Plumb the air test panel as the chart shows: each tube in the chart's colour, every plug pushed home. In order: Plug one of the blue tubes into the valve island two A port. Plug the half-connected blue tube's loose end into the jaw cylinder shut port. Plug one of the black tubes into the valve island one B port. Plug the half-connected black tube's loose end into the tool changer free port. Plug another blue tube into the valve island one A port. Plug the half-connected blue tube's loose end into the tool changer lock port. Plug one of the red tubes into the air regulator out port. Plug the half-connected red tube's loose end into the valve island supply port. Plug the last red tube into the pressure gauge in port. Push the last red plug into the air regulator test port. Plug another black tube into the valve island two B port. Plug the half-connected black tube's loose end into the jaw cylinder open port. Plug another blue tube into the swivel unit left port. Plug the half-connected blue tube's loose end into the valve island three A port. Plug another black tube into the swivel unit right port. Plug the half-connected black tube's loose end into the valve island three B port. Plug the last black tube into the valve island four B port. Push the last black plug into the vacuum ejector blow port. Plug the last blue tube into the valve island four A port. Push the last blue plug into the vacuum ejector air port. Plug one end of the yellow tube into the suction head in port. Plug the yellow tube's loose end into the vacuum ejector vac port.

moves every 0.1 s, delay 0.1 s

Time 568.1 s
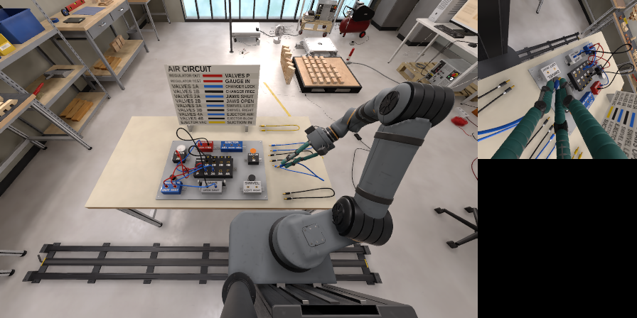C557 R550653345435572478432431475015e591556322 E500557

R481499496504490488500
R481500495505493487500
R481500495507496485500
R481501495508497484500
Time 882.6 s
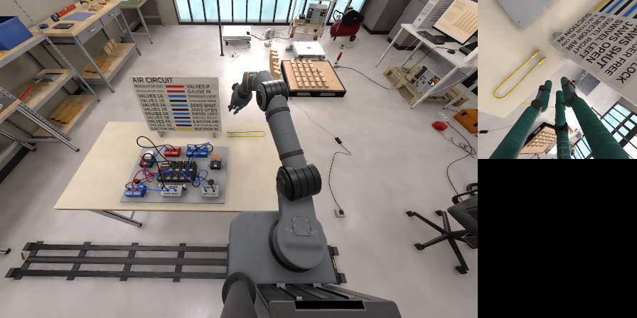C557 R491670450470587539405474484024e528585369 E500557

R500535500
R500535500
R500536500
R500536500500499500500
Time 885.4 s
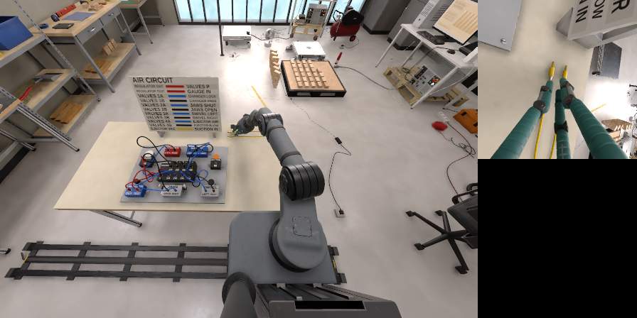C557 R494717449459582539427445540018e534622373 E500557

R500512500497506505500
R500513501499503503500
R500513501
R500511501
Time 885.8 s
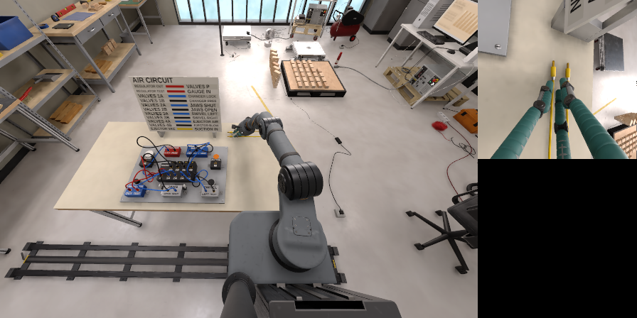C557 R495722449457581540436441550018e535628373 E500557

R500507501
R500504500
R500502500
hold
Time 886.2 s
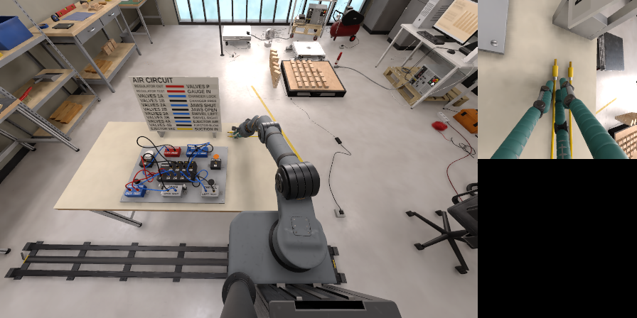C557 R494725449457581540436441550018e535632372 E500557

hold
R500501500500500500482
hold
hold
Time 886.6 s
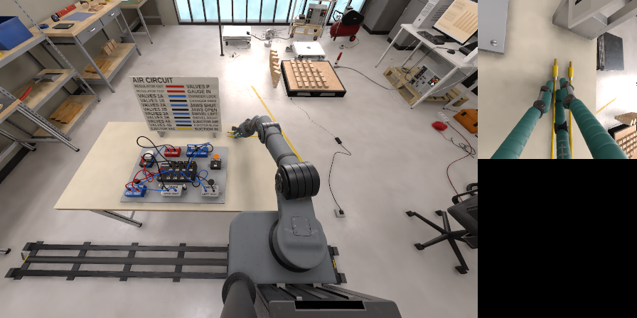C557 R494725449457581540436441549018e535633372 E500557

hold
hold
hold
hold
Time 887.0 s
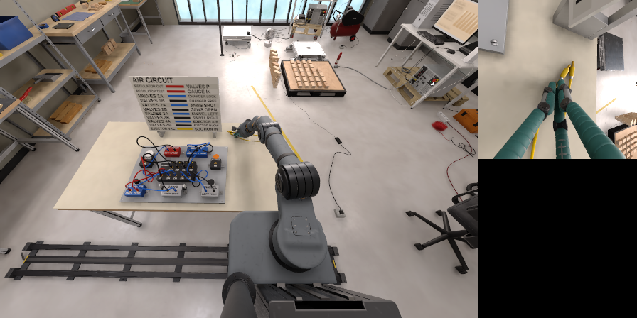C557 R494726449457581540436441549006e535633372 E500557

hold
hold
hold
hold
hold
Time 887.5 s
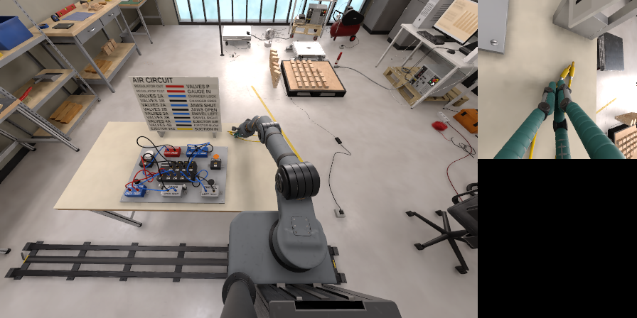C557 R494726449457581540436441549006e535633372 E500557

hold
hold
hold
hold
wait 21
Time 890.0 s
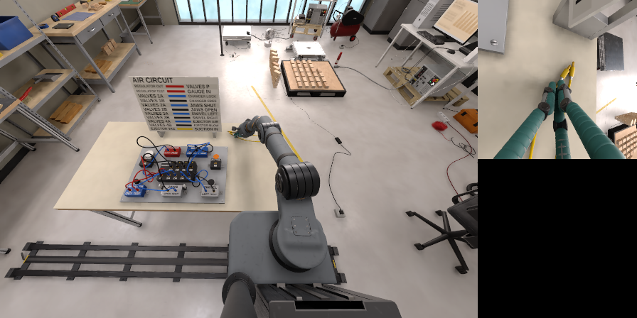C557 R494726449457581540436441549006e534633372 E500557

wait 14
R500498500
R500496500
R501494499
R501493499
